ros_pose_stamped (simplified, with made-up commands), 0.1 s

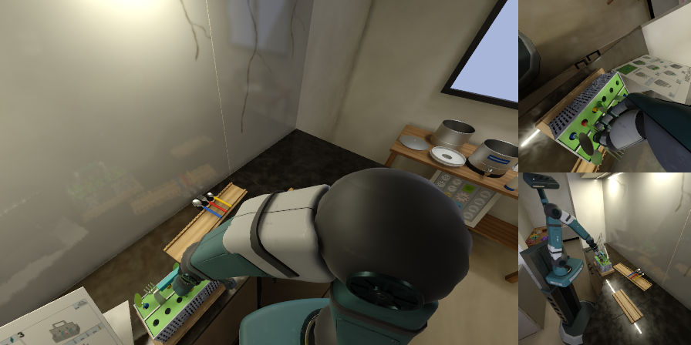R 266 327 189, 60 -10 -79, -45 78 -44, 0, tips 17 40 124, 23 57 126, 7 52 125. Base. Camera 22 166 820, 72 -7 -69, -10 -100 0
pose: {position: {x: 0.2660, y: 0.3268, z: 0.1888}, orientation: {x: -0.298, y: 0.899, z: -0.148, w: 0.285}}
gripper: {position: 0.0000}
thumb: {thumb_x: 0.0166, thumb_y: 0.0402, thumb_z: 0.1243}
index: {index_x: 0.0234, index_y: 0.0568, index_z: 0.1261}
middle: {middle_x: 0.0065, middle_y: 0.0517, middle_z: 0.1245}
base: {forward: 0.0000, left: 0.0000, turn_left: 0.000}

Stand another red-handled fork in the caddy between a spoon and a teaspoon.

pose: {position: {x: 0.2678, y: 0.3250, z: 0.1849}, orientation: {x: -0.297, y: 0.899, z: -0.151, w: 0.284}}
thumb: {thumb_x: 0.0126, thumb_y: 0.0502, thumb_z: 0.1213}
index: {index_x: 0.0223, index_y: 0.0484, index_z: 0.1227}
middle: {middle_x: 0.0064, middle_y: 0.0503, middle_z: 0.1242}
base: {forward: 0.0001, left: 0.0000, turn_left: 0.000}
